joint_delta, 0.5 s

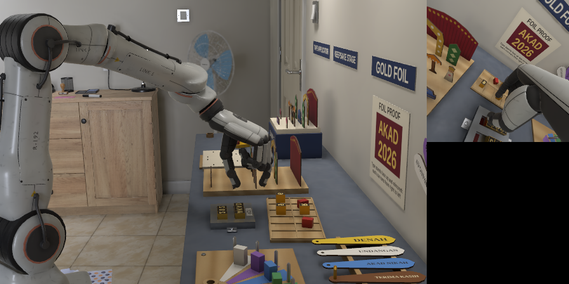R joints -29 3 109 -56 57 59, 598 184 888, 4 -2 -100, 92 -38 4, 26, tips 21 33 177, 21 100 179, 9 62 102, -14 57 90, -30 55 81. Torso joints 320. Base. Camera 86 -990 1298, 33 92 -23, 94 -34 -3

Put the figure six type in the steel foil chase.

R534642357508481492485t501514497i501488497m499500501r500501502l501500502 B500500500
